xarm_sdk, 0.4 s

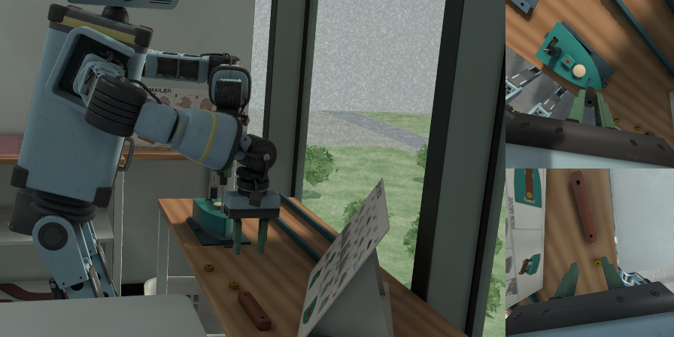R 363 -492 913, 0 1 -100, -99 -17 0, 42. L 342 -89 986, 0 0 -100, 60 -80 0, 18. Base. Camera 160 -1873 1394, 14 97 -21, 99 -13 6
right.set_servo_cartesian([363.0, -491.7, 913.0, -179.9, 0.3, -80.2])
right.set_gripper_position(327)
left.set_servo_cartesian([341.7, -89.2, 986.3, -180.0, -0.1, 36.8])
left.set_gripper_position(142)
base.move(0.0, 0.0, 0.0)

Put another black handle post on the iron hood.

right.set_servo_cartesian([367.8, -570.6, 870.6, -180.1, -0.1, -79.5])
left.set_servo_cartesian([341.4, -89.3, 986.6, -180.0, -0.1, 37.3])
left.set_gripper_position(81)
base.move(0.1, -0.2, 0.0)
